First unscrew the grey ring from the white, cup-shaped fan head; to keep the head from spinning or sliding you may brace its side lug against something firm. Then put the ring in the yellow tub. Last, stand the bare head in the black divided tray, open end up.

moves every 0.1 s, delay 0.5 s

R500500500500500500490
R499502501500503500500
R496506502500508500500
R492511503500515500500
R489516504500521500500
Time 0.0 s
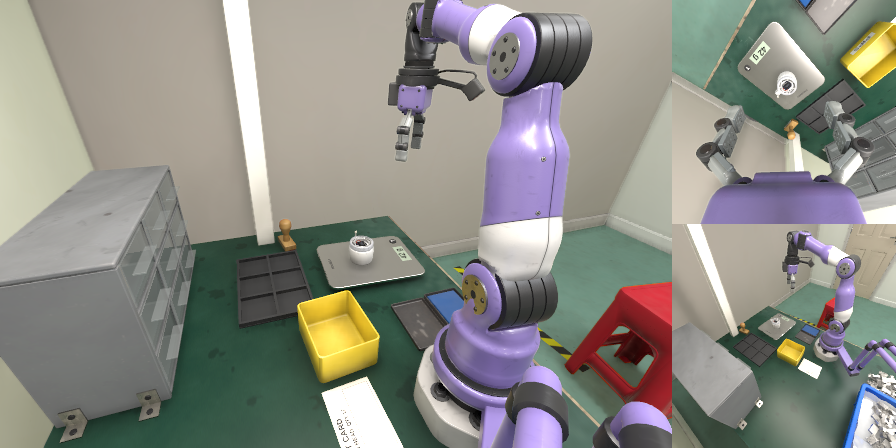C529 R533540389500600500453500412082

R487520506500526500500
R486522507500530500500
R485522507501531500500
R485522507502530501500
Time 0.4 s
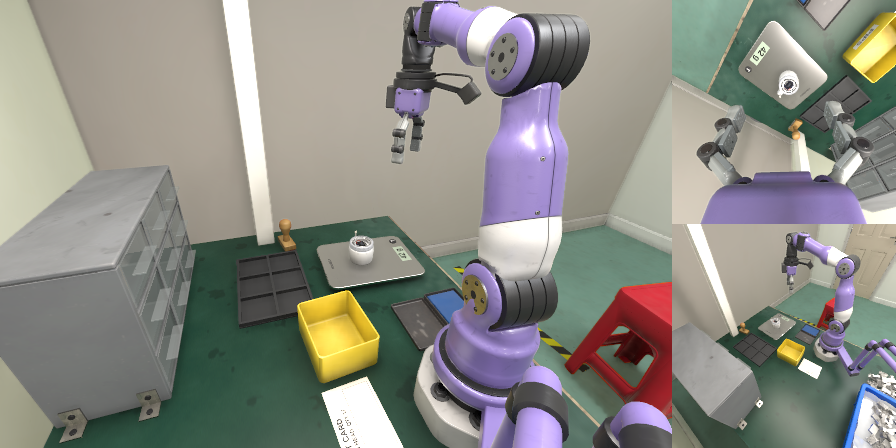C529 R532542390500600500445500416077

R485522507503530502500
R484523507505531502500
R484526506507531501500
R485529506508531501500
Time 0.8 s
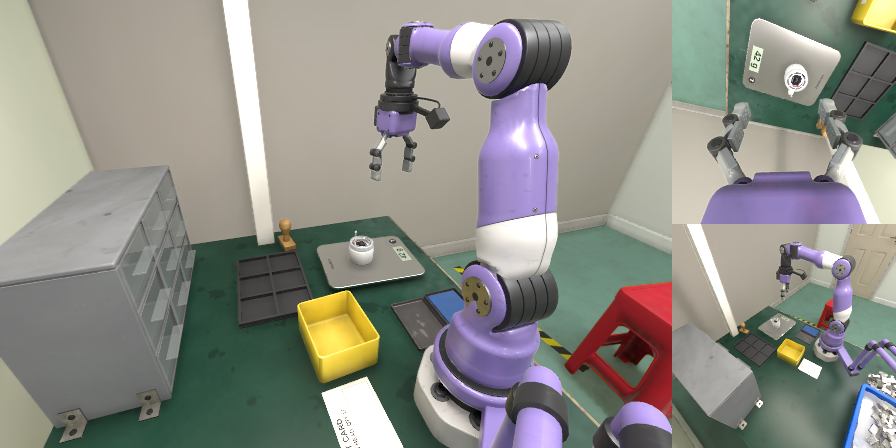C529 R526552392501600500416500446072

R487533506510527500500
R489537505511521499500
R493534502508513499500
R497524500504505499500
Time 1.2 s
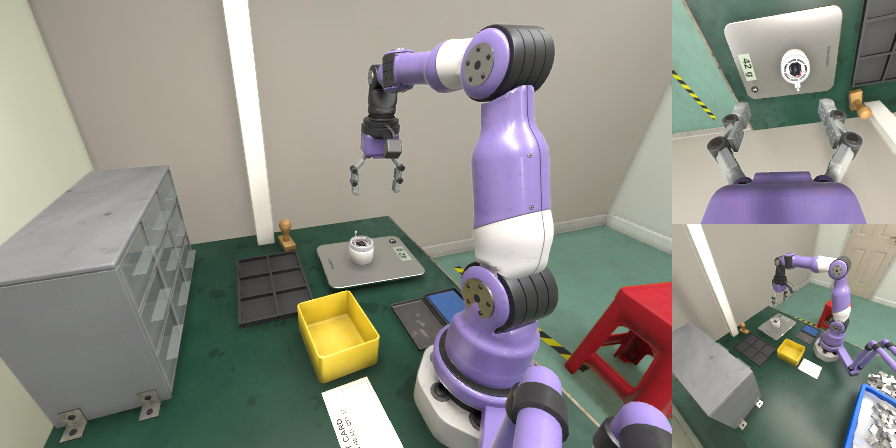C529 R519562395500600506400501490072

R500513500502501500500
R500505500
hold
hold
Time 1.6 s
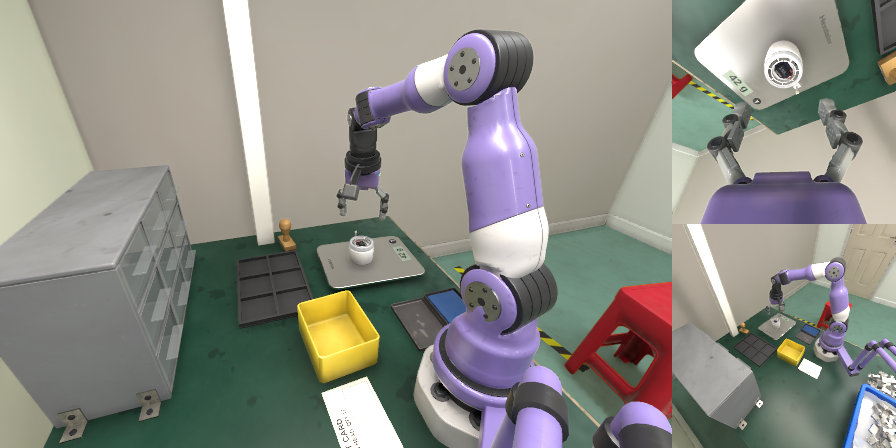C529 R514577398506598519404500527072

R500501500
R501506500
R502512500
R502516500
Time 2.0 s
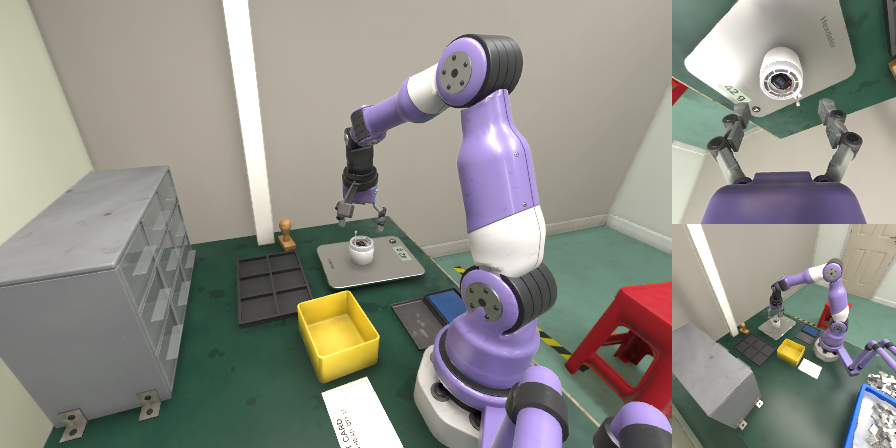C529 R513583398506597521404500530072

R501518500
R501516500
R500510500
R500504500
hold
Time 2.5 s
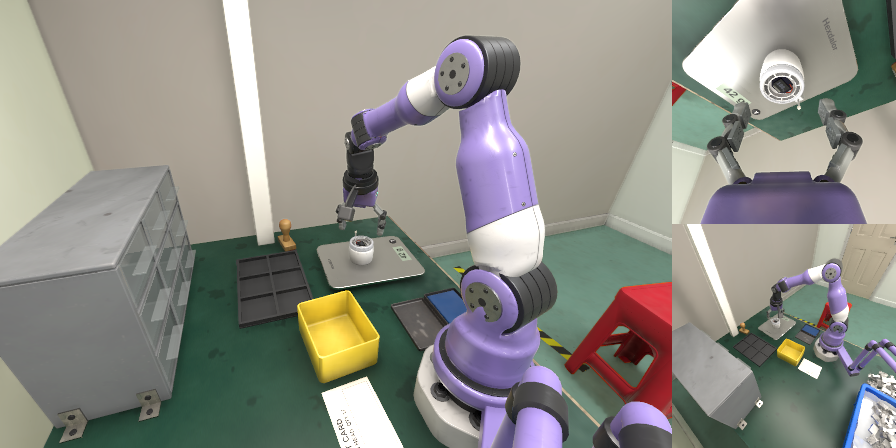C529 R514585398506598521404500530072

R500500500
hold
R500500500500500500468
hold
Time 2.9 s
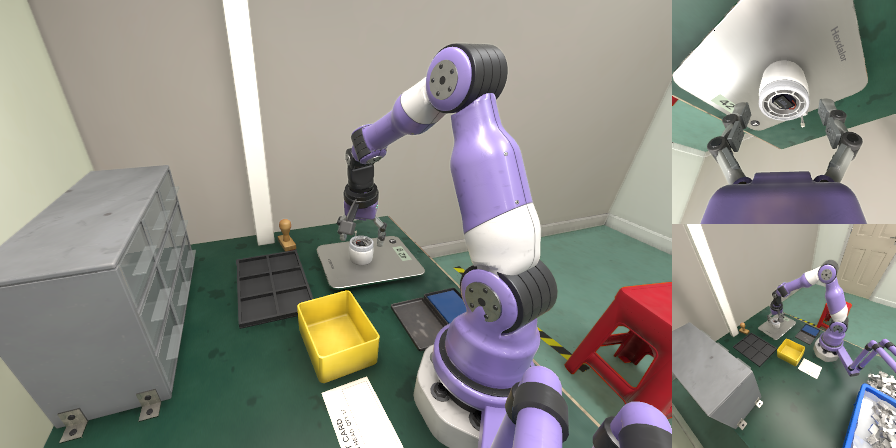C529 R514592398506598521404500529072

hold
hold
hold
hold
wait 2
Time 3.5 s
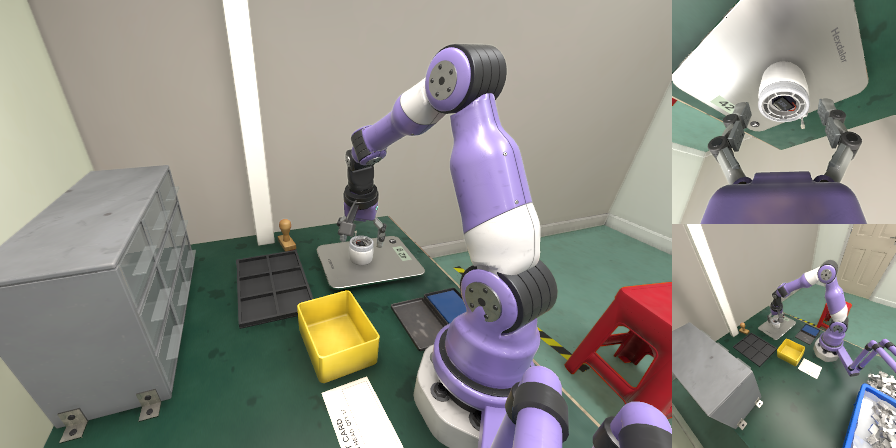C529 R514592398506598521404500529066

R500492500
R499482499
R496469495500499500500
R493462488500498500500
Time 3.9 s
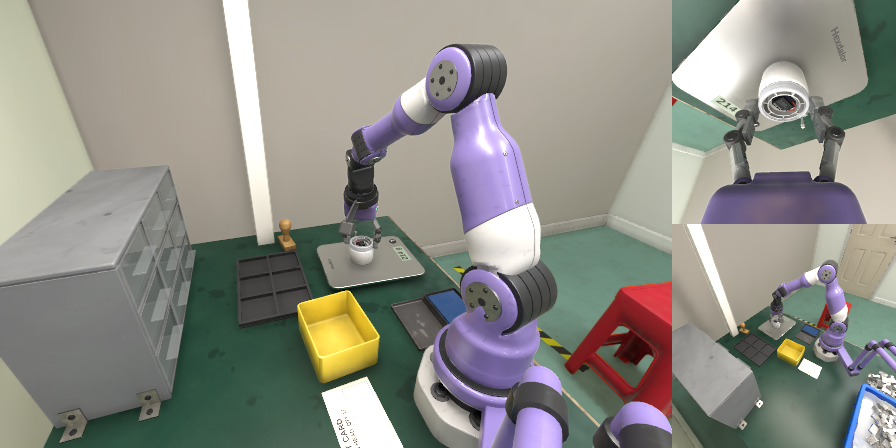C529 R514592398506598521404500529053

R485470474500495500500
R477482462500493499500
R473492456499492499500
R472498454499492500500
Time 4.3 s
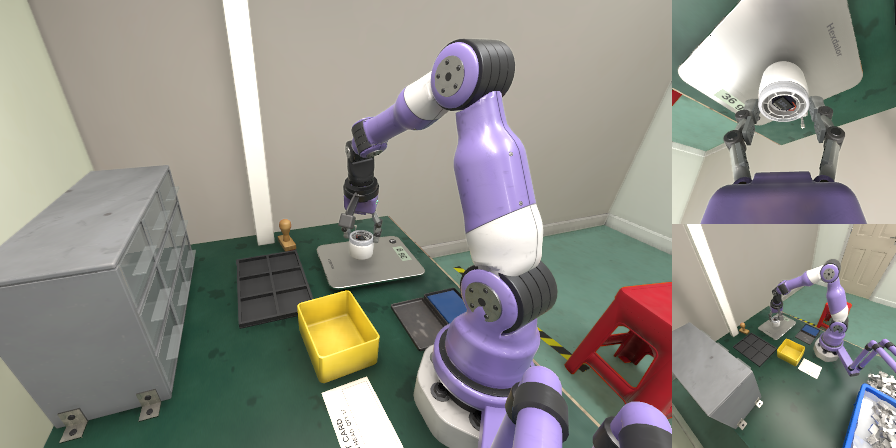C529 R514586397506598521404500529053

R472501453499492501500
R472501453499492501500
R472500453499491500500
R472500453499491500500
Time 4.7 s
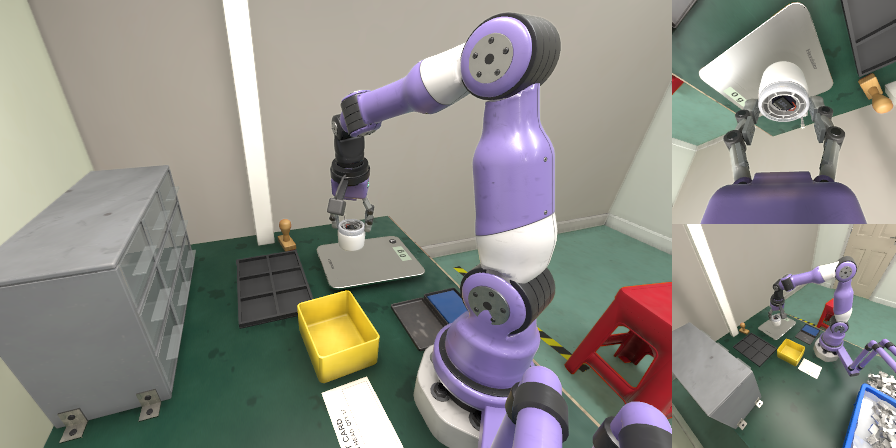C529 R506575384505597523402500521053

R472501454499492500500
R472501454499492500500
R472501453499491501500
R472501453499491501500
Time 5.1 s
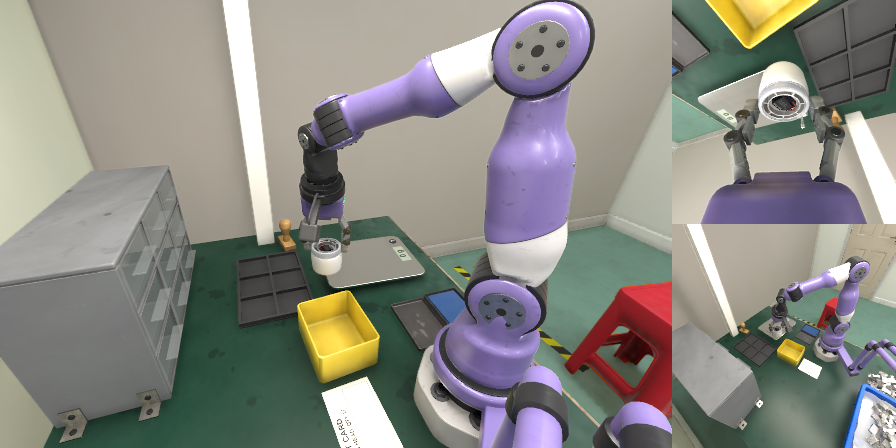C529 R494575364502597523400500509053

R472501454498492500500
R471504455498492500500
R469512458499492501500
R468520462500493501500
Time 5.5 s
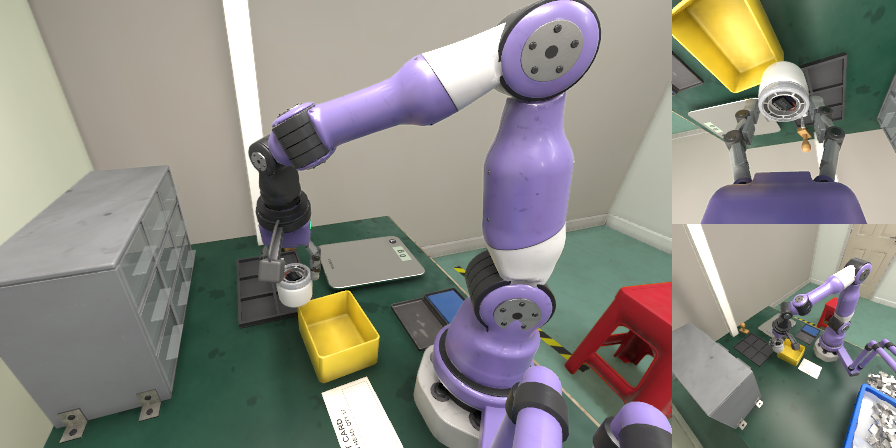C529 R482575344500597524400501497053

R470529473499495501500
R474535485
R481530493499499501500
R488521497
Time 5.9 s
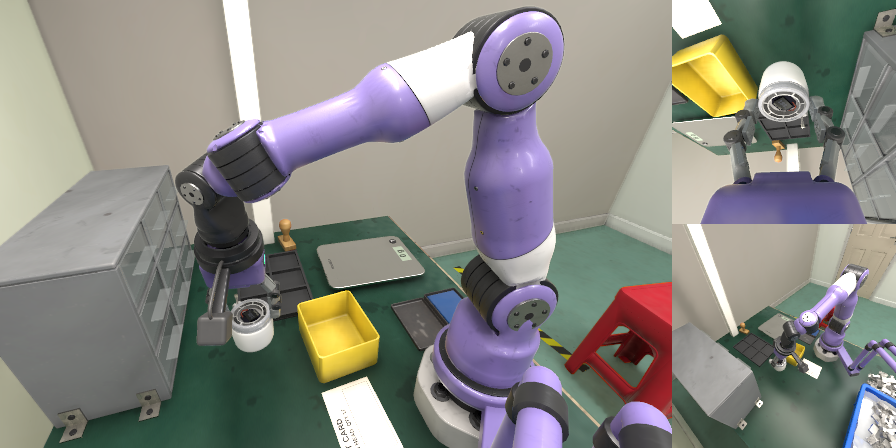C529 R469576324497597523401501484053

R495511499
R499504500
hold
hold
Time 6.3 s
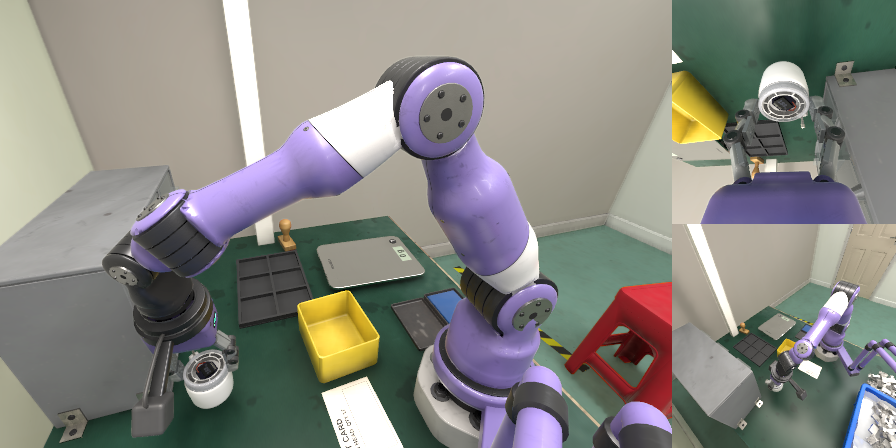C529 R457589314496597522402501479053

R495502501
R490504502
R488506502
R487506502
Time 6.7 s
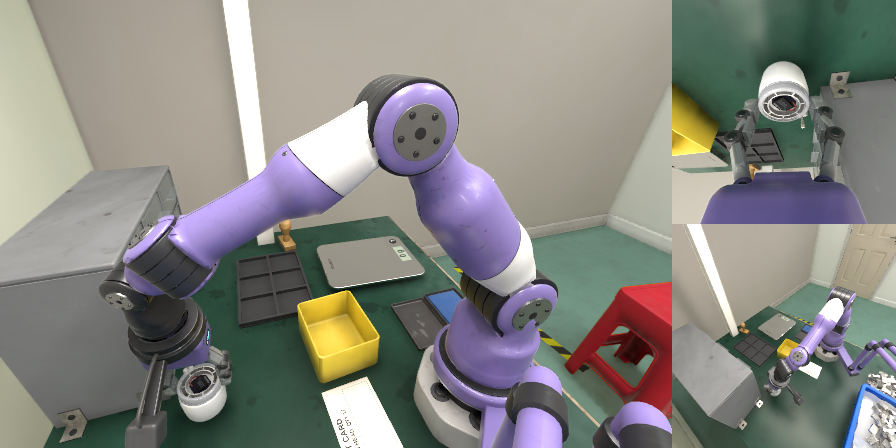C529 R455593313495598522402500479053

R490506501
R495505500
R499503500500495500500
R500501500500489500500
R501501500500486500500
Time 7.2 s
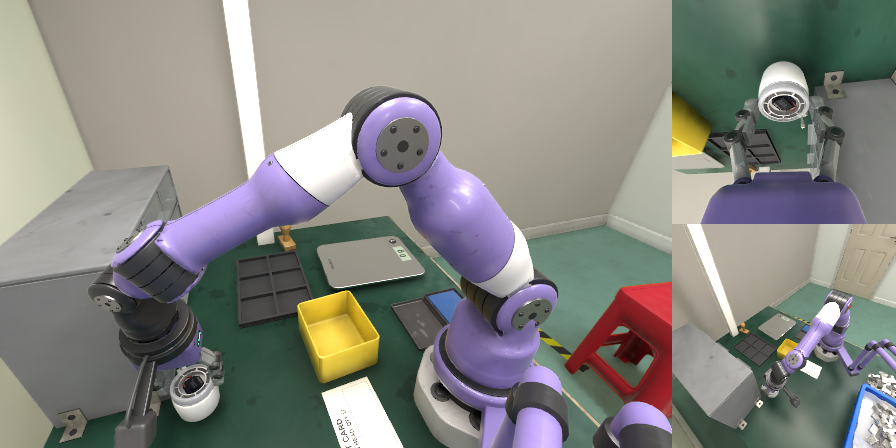C529 R452595314495598522402500479053

R501501499500484500500
R500501499500481500500
R499501499500479500500
R500501499499476501500
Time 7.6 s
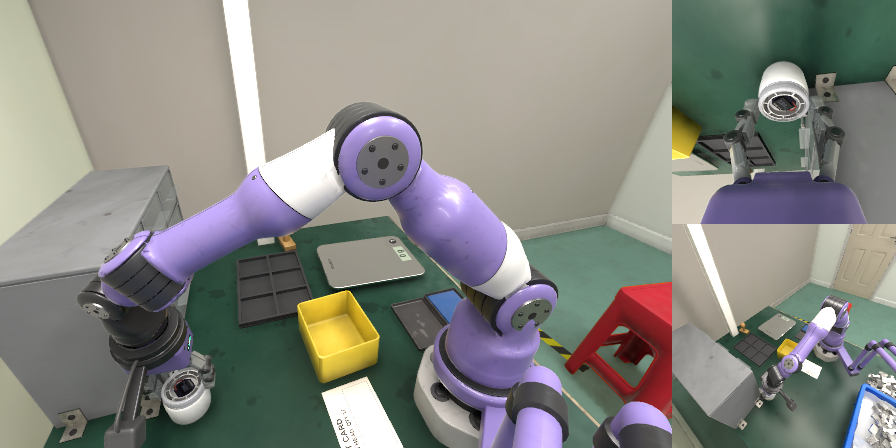C529 R449596314494597522403500476053

R500501499499472501500
R500501499500467500500
R500500499500463500500
R500500499500459500500
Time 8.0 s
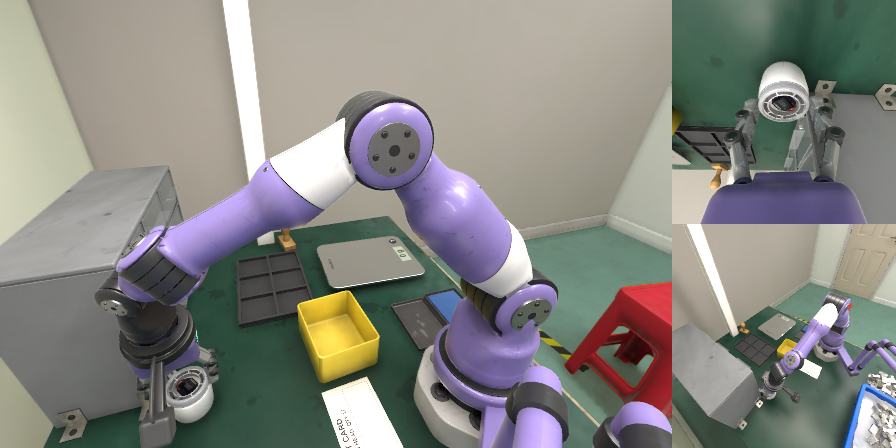C529 R450597315490597521410501455053

R501500500500457500500
R500500501500456500500
R500500501500455500500
R500500501500455500500
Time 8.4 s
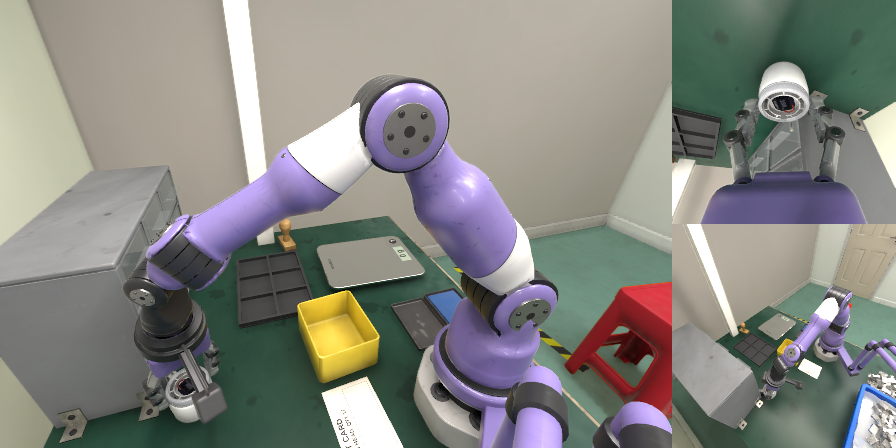C529 R450597315483597515435500424053

R499500500500457500500
R499501500500465501500
R499501501500474501500
R500501501501486500500
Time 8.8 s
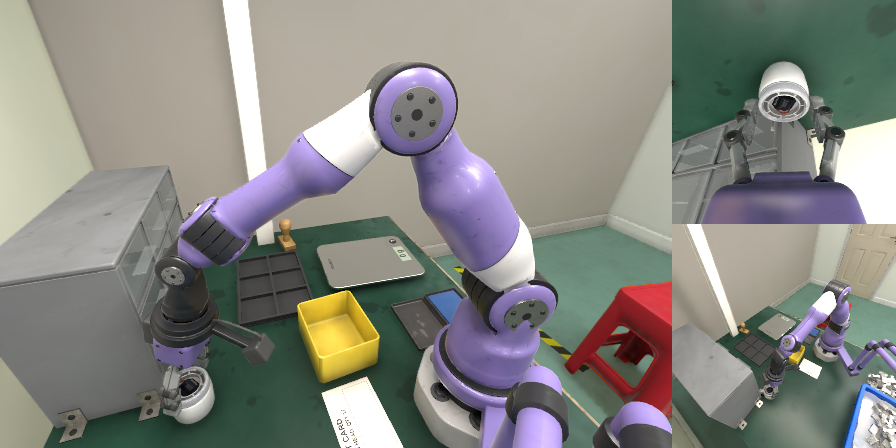C529 R450596315478597501494500400053

hold
hold
R500501500500500500511
hold
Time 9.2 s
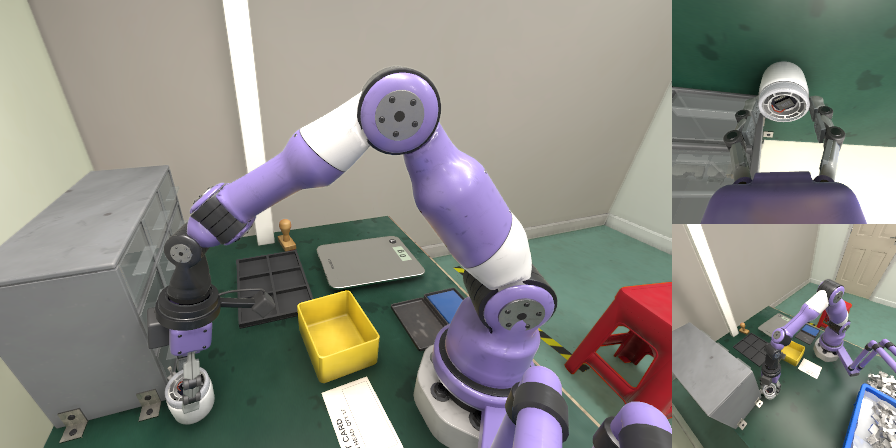C529 R450596315481597487554499416053

hold
hold
hold
hold
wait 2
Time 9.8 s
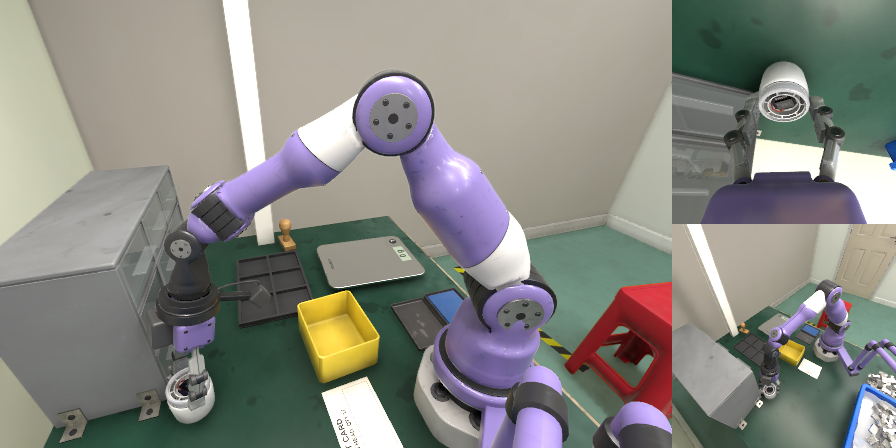C529 R450596315483597485564500423053

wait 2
R500500500500502500500
R500500499500512500500
R500499499500525500500
R500499500500539500500
R500500499500549500500
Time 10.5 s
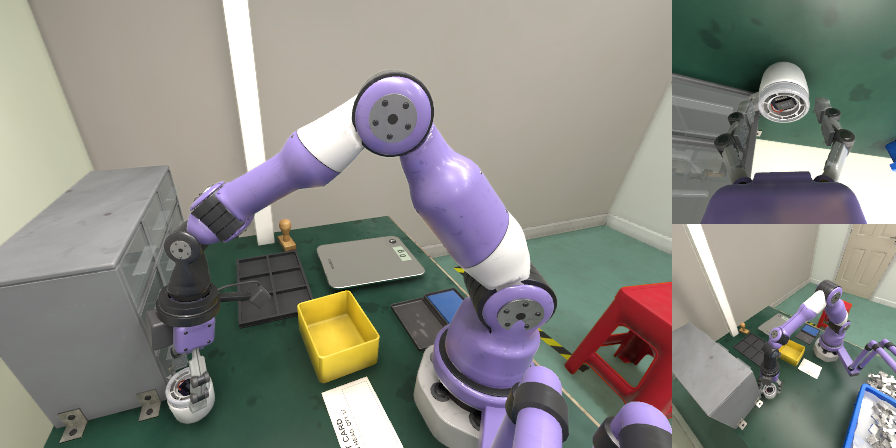C529 R450597315483597486564500423064

R500500499500553500500
R500499499500553500500
R499499499500554500500
R500500499500554500500
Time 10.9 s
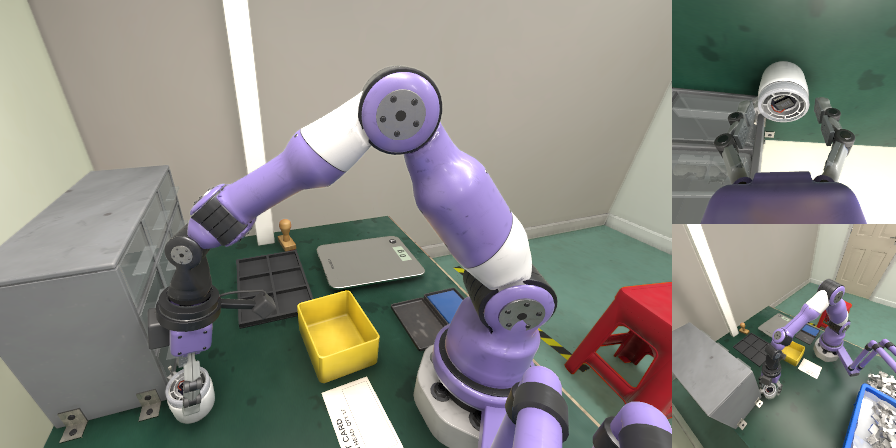C529 R450596315480597491541500409064

R500501500500553500500
R500500500500551500500
R500500499500542500500
R499500499500530501500
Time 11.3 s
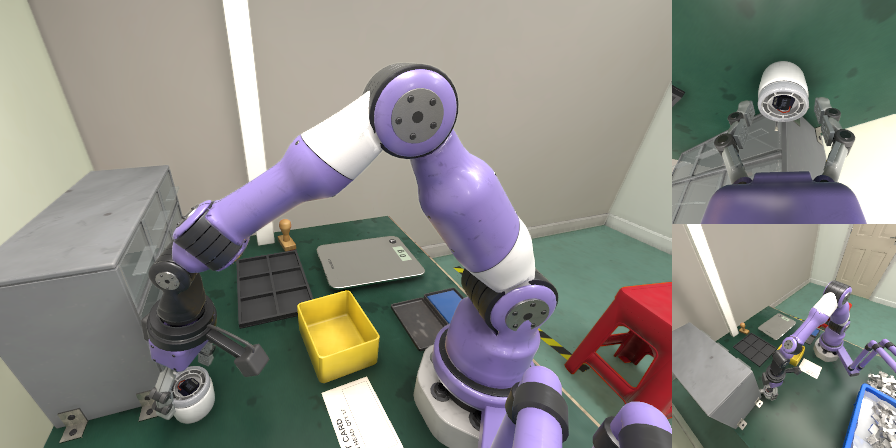C529 R450596315479597508463500407064

R499500500500516501500
hold
hold
R500500500500499500476
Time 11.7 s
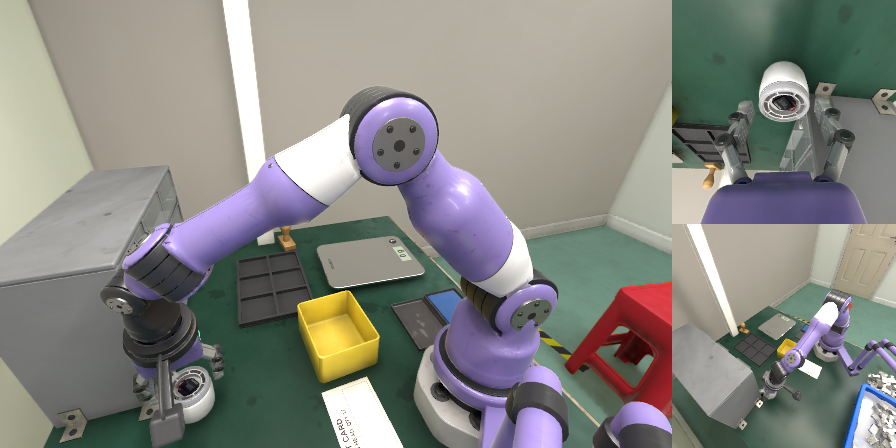C529 R450596315492597521408501461064

hold
hold
hold
hold
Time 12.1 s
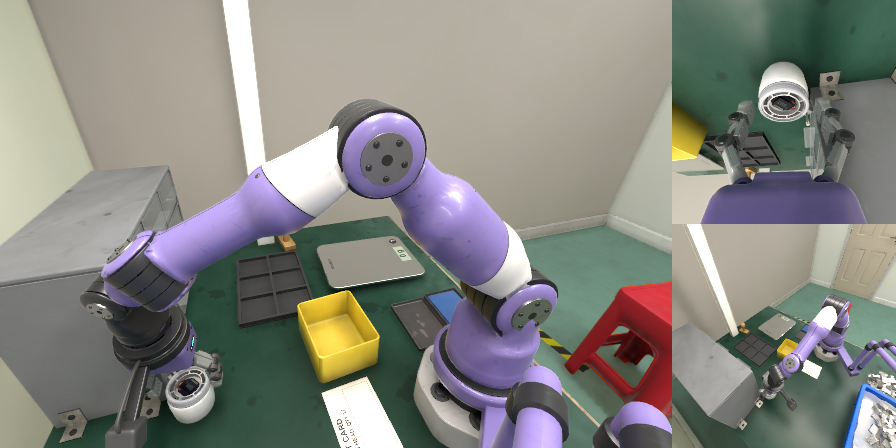C529 R450596315495597522402500481064

hold
hold
hold
R501500500500489500500
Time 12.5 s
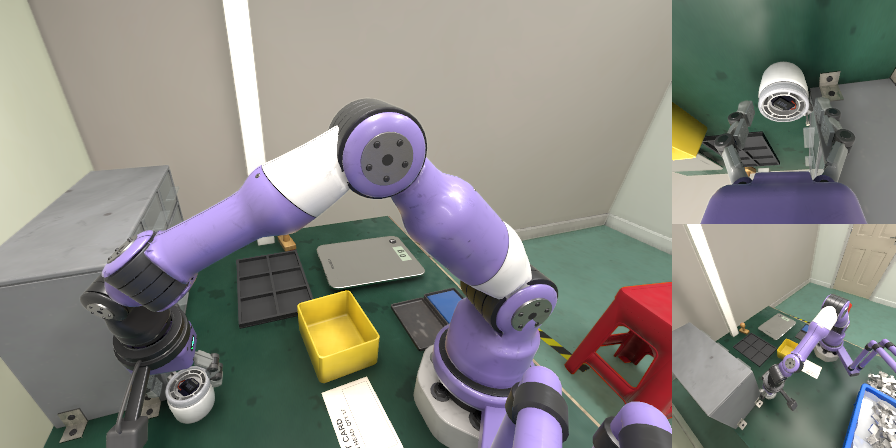C529 R450596315495597522402500480063

R501500500500477500500
R500500500500467500500
R500500500500460500500
R500500501500457500500
R500500501500456500500
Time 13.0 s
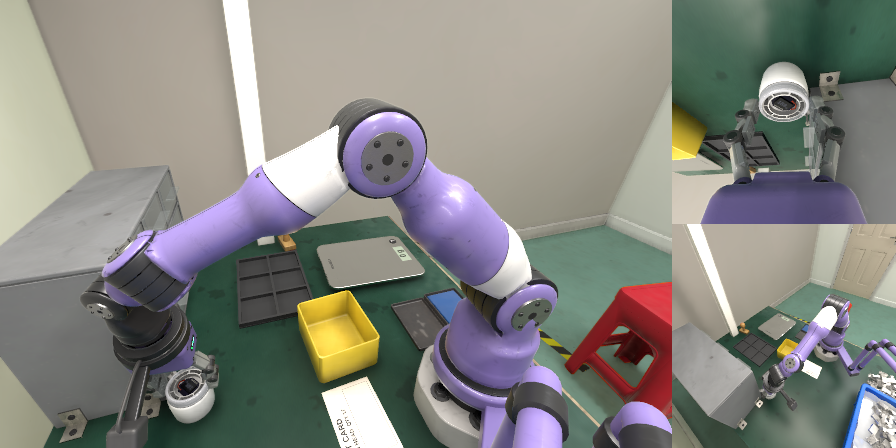C529 R450596315495597522402500480053

R500500501500456500500
R500500501500456500500
R500500501500456500500
R500500501501457500500
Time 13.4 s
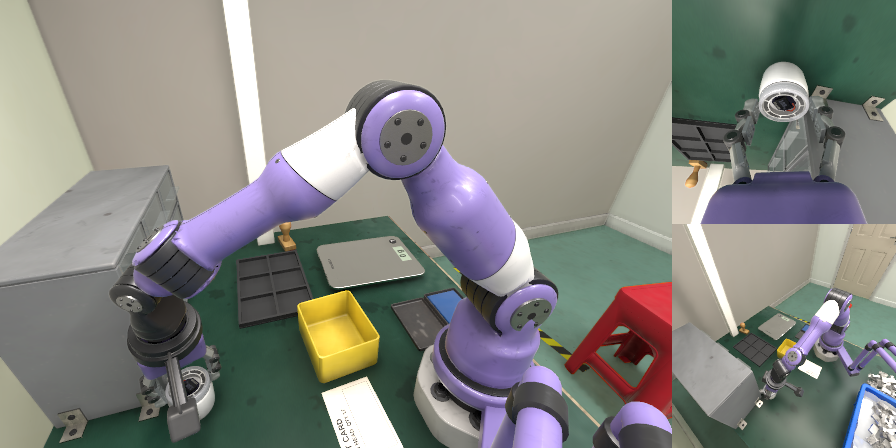C529 R451596315486597518422500438053

R499500501501457500500
R499501501500458500500
R499501501500465500500
R500501501500474500500
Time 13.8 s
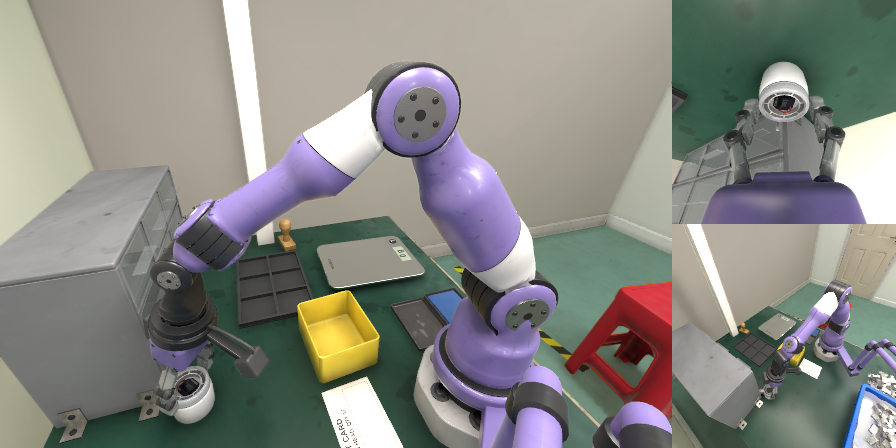C529 R451596315478597505478500402053

R500501500500486500500
hold
R500501500501499500500
hold
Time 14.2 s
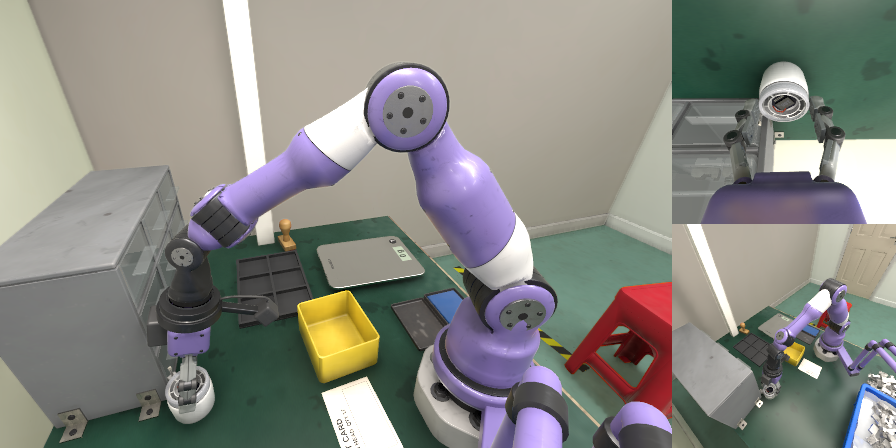C529 R451596315480597490542500409053

hold
R500501500500501500511
hold
hold
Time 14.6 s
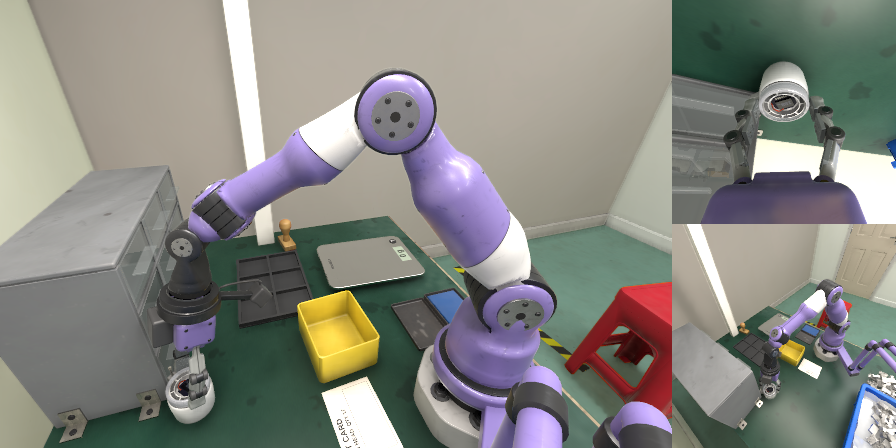C529 R451596316483597485563500422053

hold
hold
hold
hold
hold
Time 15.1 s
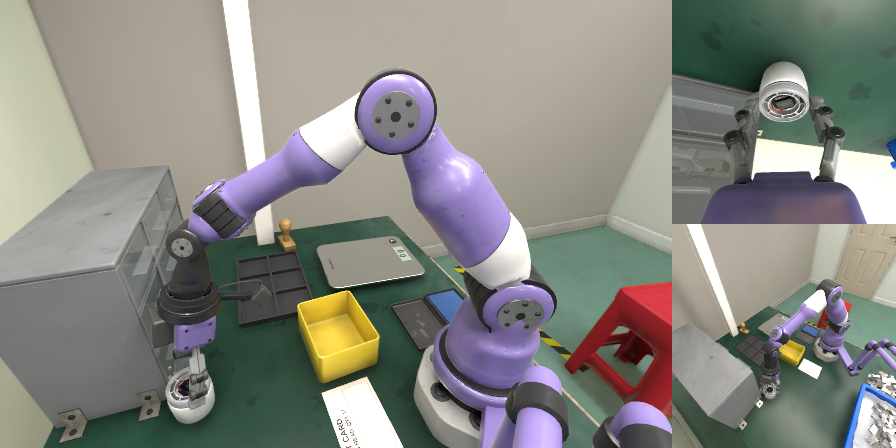C529 R451596316483597486563500422054

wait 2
R500500500500502500500
R500500500500512500500
R500500499500524500500
R499499499500538500500
R500500499500548500500
R500500499500552500500
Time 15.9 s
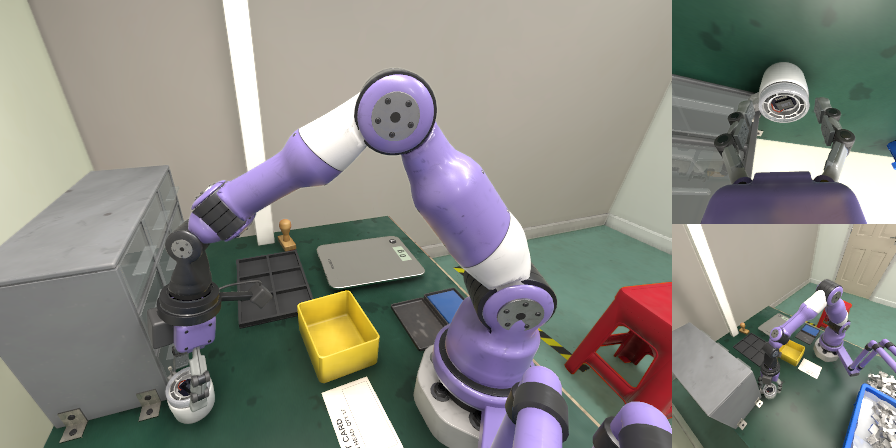C529 R451596316483597486563500422064

R500500499500553500500
R499500499500553500500
R500500499500552500500
R500500499500552500500
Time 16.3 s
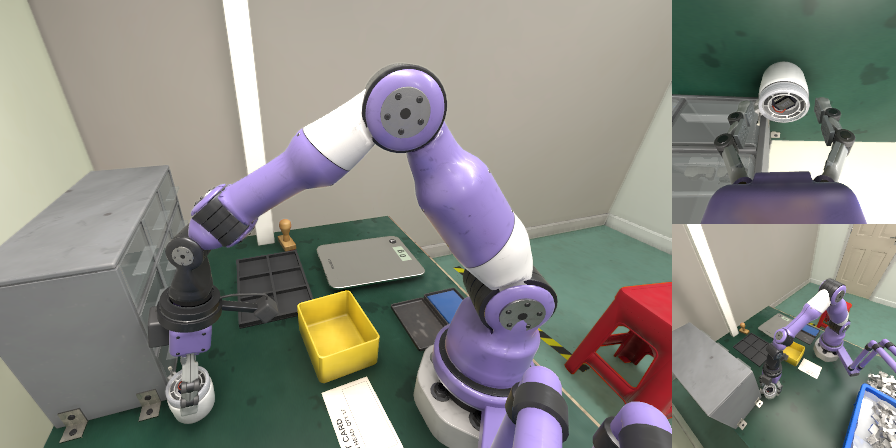C529 R451596315479597493532500405064

R499500500500551500500
R499500500500541500500
R500500499500529501500
R500500499500516501500
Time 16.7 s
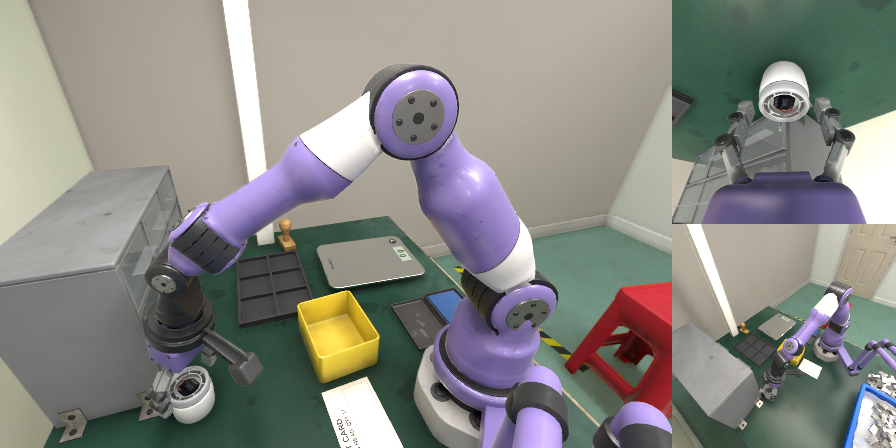C529 R450596315480597511454500411064

hold
hold
R500500500500499500476
hold
